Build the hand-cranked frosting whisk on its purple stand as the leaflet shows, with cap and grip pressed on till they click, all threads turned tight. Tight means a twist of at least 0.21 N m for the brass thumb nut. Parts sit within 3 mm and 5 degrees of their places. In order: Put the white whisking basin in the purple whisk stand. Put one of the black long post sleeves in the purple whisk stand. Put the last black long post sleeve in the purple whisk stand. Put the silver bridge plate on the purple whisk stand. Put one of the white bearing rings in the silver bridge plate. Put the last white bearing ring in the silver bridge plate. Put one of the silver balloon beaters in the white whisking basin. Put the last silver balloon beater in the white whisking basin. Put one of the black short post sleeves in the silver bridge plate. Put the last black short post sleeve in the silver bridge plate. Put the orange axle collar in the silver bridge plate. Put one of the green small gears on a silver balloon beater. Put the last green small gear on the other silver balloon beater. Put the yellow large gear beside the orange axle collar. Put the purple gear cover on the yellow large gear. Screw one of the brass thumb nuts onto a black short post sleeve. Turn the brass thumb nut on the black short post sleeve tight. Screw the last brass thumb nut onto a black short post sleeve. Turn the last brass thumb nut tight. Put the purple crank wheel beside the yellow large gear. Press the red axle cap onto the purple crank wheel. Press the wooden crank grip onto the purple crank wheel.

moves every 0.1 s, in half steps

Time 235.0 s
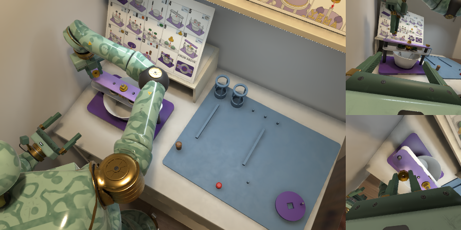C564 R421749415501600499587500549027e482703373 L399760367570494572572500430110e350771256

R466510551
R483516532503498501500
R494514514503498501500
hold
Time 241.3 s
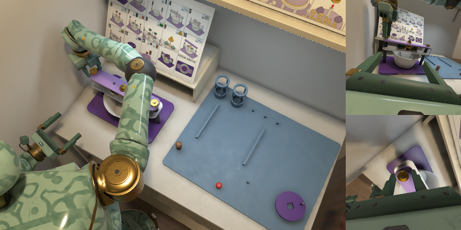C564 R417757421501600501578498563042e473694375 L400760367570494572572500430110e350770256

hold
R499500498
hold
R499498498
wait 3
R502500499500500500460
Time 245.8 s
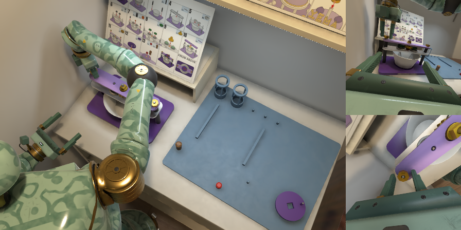C564 R417757421501600501557500418042e473701374 L400760367570494572572500430110e350770256

R500498500498398501500
R500498500500398500500
R499500498500398500500
R499500498500398500500
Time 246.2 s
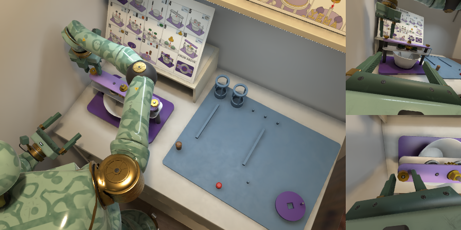C564 R417757420501600501598499482042e473698375 L400760367570494572572500430110e350770256

R500498500500398500500
R500498500500398500500
R499500498500398500500
R500498500500422500500
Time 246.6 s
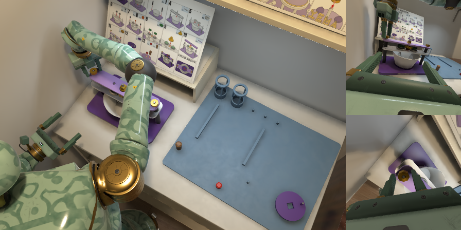C564 R417757421501600501587498549042e473695375 L400760367570494572572500430110e350770256

R500498500500462500500
hold
hold
R502498499500502500460
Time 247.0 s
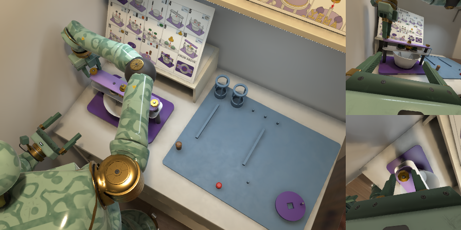C564 R417757421501600501578498563042e472694375 L400760367570494572572500430110e350770256

R502498499500502500460
R500498500500500500462
hold
R499500498500508500500
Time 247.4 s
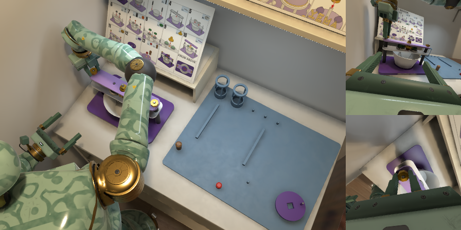C564 R417757421501600501579498562027e472694375 L400760367570494572572500430110e350770256

R499500498500544500500
R500500500500582500500
R500500500501598502500
R500500500501602502500e504520498
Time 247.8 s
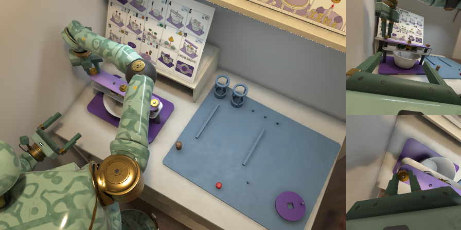C564 R417757421501600501600499506027e473696375 L400760367570494572572500430110e350770256

R500500500500604500500
R500500500500602500500
R500500500502602499500
R500500500502602499500
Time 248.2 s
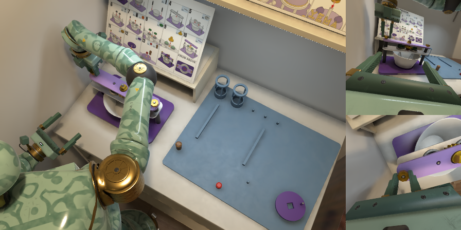C564 R417757421501600501574499433027e473699375 L399760367570494572572500430110e350770256

R500500500501602502500
R500500500501602502500
R500500500502602499500
R500500500502602499500
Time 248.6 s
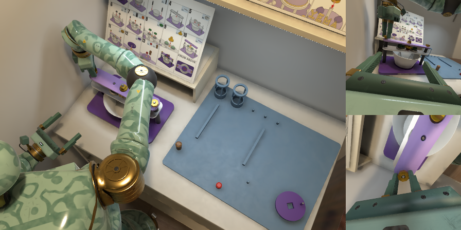C564 R417757421501600501506501400027e472702374 L400760367570494572572500430110e350770256

R500500500502604499500e498524496
R500500500502602499500
R500500500503602501500
R500500500503596501500
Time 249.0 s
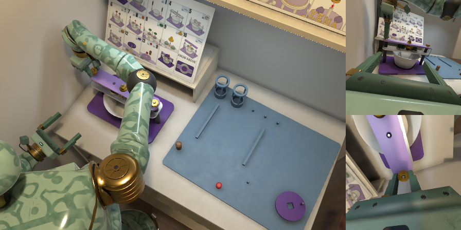C564 R417757421501600501434501425027e472707374 L400760367570494571572500430110e350771256

R500500500500558500500
R502500499500520500500
hold
hold
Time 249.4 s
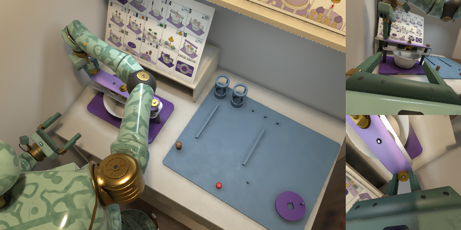C564 R417757421501600501422501438027e471708373 L399760367570494572572500430110e350771256

R500500500500500500515
hold
hold
hold
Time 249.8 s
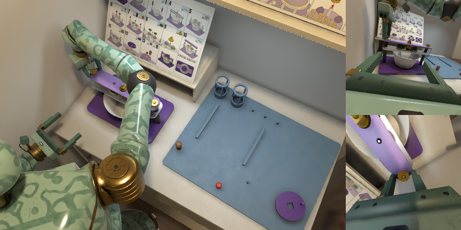C564 R417757421501600501422501438042e471708373 L400760367570494571572500430110e350771256

R501498497500492500500
R501498497500456500500
R500498500500416500500
R499500498500400500500
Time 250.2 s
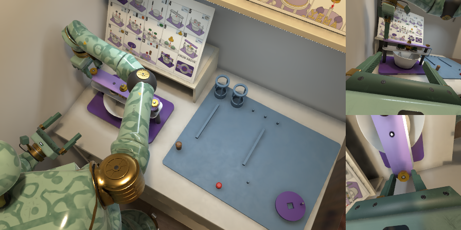C564 R417757421501600501455501411042e472707374 L400760367570494572572500430110e350771256

R499498498500398500500
R500498500500398500500
R500498500500398500500
R502500499500398500500
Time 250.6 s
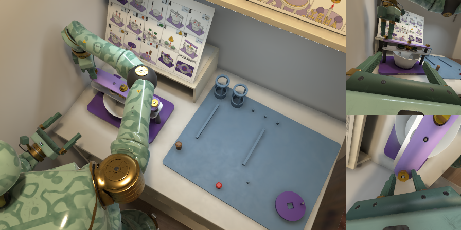C564 R417757421501600501531501405042e473703374 L400760367570494572572500430110e350771256

R502498499500398500500
R500498500500398500500
R499498498500398500500
R499498498500398500500
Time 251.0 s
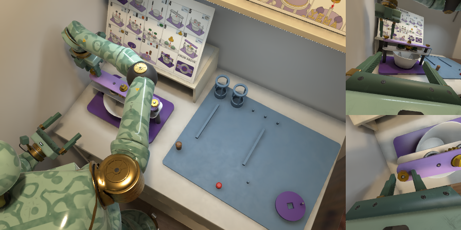C564 R417757420501600501589500455042e473699375 L400760367570494572572500430110e350771256

R500498500500398500500
R500500500499398498500
R500498500500398500500
R499498498498398501500
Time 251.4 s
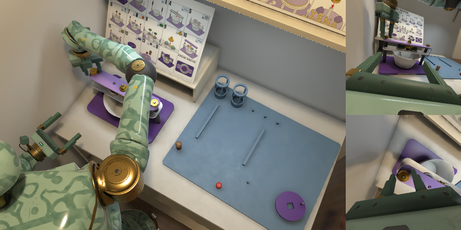C564 R417757421501600501595499531042e473696375 L399760367570494572572500430110e350771256

R500498500498406501500
R500500500500442500500
R502500499500480500500
hold
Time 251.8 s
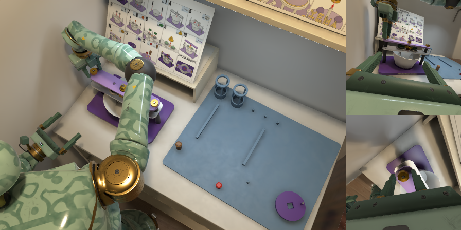C564 R417757421501600501578499563042e473694375 L400760367570494572572500430110e350771256

hold
R499498498500500500460
R499498498500500500460
R500498500500500500466
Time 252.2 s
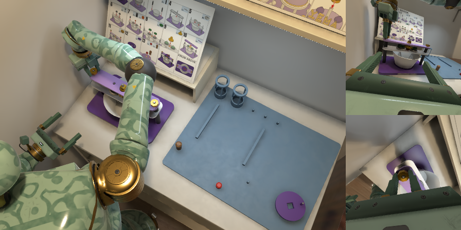C564 R417757421501600501578499563028e473694375 L400760367570494572572500430110e350771256

hold
R500500500502508499500
R500500500502544499500
R500500500500582500500e502516499
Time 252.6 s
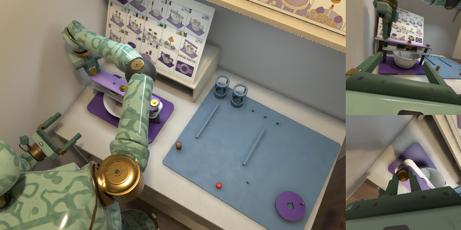C564 R417757421501600501590499543027e473695375 L400760367570494572572500430110e350771256

R500500500500600500500
R500500500502602499500
R500500500502602499500
R500500500500602500500
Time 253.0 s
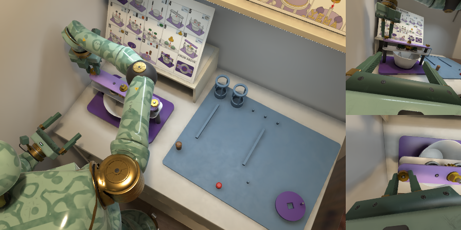C564 R417757421501600501594499467027e473698375 L400760367570494572572500430110e350771256

R500500500502602499500
R500500500502602499500
R500500500500602500500
R500500500500602500500
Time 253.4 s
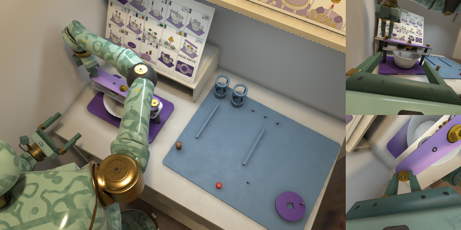C564 R417757421501600501543500410027e473701374 L400760367570494572572500430110e350771256

R500500500502602499500
R500500500502604499500e497526495
R502500499500604500500
R502500499501602502500
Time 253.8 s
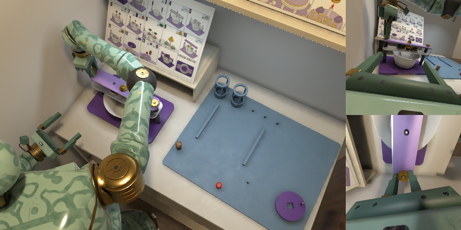C564 R417757421501600501467501406027e472705374 L399760367570494572572500430110e350770256

R502500499503602501500
R500500500500596500500
R500500500500558500500
R502500499502520499500
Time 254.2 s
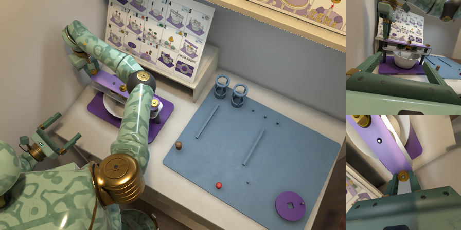C564 R417757421501600501422501437027e471708373 L400760367570494572572500430110e350770256

hold
hold
R502500499500498500515
hold
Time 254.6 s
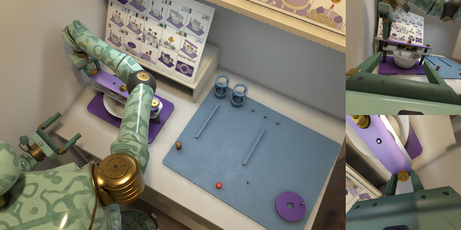C564 R417757421501600501422501438043e471709373 L399760367570494572572500430110e350770256

hold
R499498498
R497498499500492500500
R499498498500456500500
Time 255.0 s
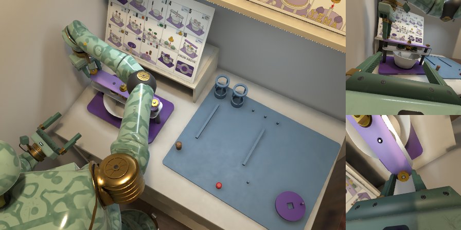C564 R417757421501600501427501432042e471708373 L400760367570494572572500430110e350770256

R499500498500418500500
R500500500500402500500
R500498500500398500500
R502498499500398500500
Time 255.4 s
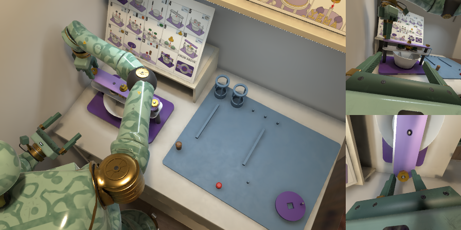C564 R417758421501600501492501400042e472705374 L400760367570494572572500430110e350770256

R502498499500398500500
R499498498500398500500
R499498498500398500500
R500498500500398500500
